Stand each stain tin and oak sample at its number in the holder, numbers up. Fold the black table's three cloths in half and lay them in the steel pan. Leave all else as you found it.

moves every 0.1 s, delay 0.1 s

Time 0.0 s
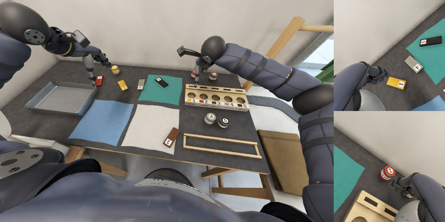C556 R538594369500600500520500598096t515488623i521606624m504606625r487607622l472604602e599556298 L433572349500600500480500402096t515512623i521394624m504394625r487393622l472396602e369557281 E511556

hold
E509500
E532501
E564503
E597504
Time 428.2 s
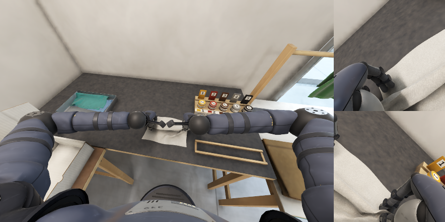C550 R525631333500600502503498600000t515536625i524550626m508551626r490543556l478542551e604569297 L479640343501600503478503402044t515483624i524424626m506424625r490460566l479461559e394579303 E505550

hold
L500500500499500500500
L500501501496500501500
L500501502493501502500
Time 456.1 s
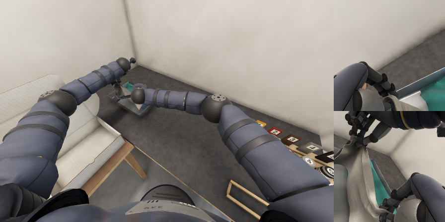C550 R456618382492594533478466591000t516536625i524550626m508550626r490543556l478542551e540568312 L417614404486599507588516456000t514459622i523447624m506445623r490457556l478458551e409568316 E505550

L501509501e502500501
R502502501500501500500 L503506505500503499500
R503503503500502500500 L506504508499505499500
R503504505500502500500 L506502510499505499500
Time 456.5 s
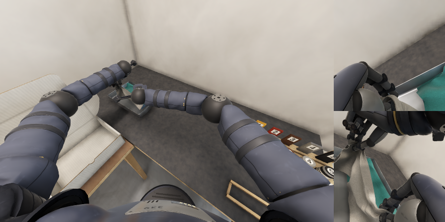C550 R457619382492594533479466592000t516536625i524550626m508550626r490543556l478542551e540569312 L418617405487599507587515454000t514459622i523447624m506445623r490457556l478458551e411568317 E505550

R503504505500502500500 L506502511500506499500
R505505506500502500500 L507504512500508499500
R506507507 L508506512500509500500
R507508508500501500500 L508507512501510500500
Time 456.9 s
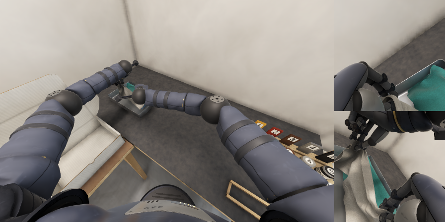C550 R459621385493594533482466592000t516536625i524550626m508550626r490543556l478542551e539570311 L421619410489599507582514445000t514459622i523447624m506445623r490457556l478458551e415568318 E505550

R507507507 L508506511501510500500
R504504504501501500500 L504504507500506500500
L501501502
hold
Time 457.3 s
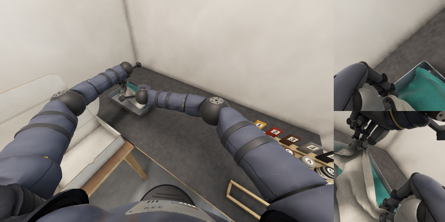C550 R461624387494594534483465592000t516536625i524550626m508550626r490543556l478542551e539571311 L423621414489599509575514436000t514459622i523447624m506446623r490457556l478458551e416569319 E505550

hold
hold
hold
R502502503499500500500 L502502504500504500500
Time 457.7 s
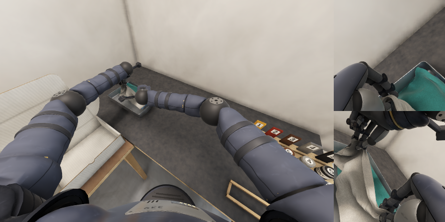C550 R461624387494594534483465592000t516536625i524550626m508550626r490543556l478542551e539571311 L423621414489599509576514436000t514459622i523447624m506446623r490457556l478458551e416569319 E505550

R504504506499501500500 L504503507500507500500
R506505508 L505504508501508500500
R506505507500501499500 L505505509501508500500
R505506507 L505507508500508500500
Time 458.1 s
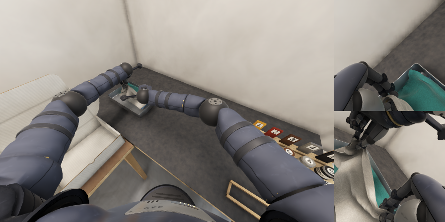C550 R463626390495594533484466593000t516536625i524550626m508550626r490543556l478542551e538572311 L425623417490599511568514428000t514459622i523447624m506446623r490457556l478458551e417570319 E505550

R504507506500500500500 L506508508501509500500
R505508506 L506509508501509501500
R505507506 L506510508501509501500
R504507506 L506510507502509501500
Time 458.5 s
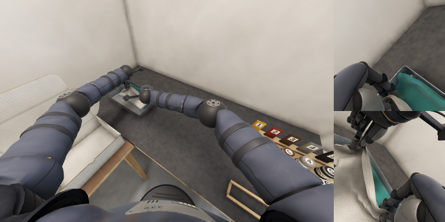C550 R465629393495594533484466593000t516536625i524550626m508550626r490543556l478542551e537573310 L428627421491599513557516419000t514459622i523447624m506446623r490457556l478458551e419572319 E505550

R504508505 L504510506502508501500
R503508504 L504510506502508501500
R504507504 L504510506502508501500
R504507504 L504509505502506501500
